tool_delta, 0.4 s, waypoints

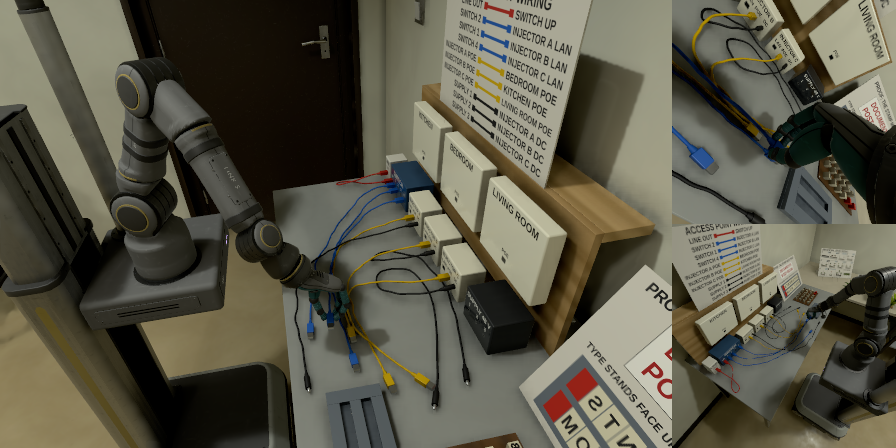R -54 614 565, 2 99 -14, 99 0 14, 9, tips 13 27 105, 20 49 106, 6 49 106. Base. Camera 1455, -4 58 82, 100 7 0

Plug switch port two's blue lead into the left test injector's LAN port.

R499499500500500500491t501513495i498493497m499492497 B504507500
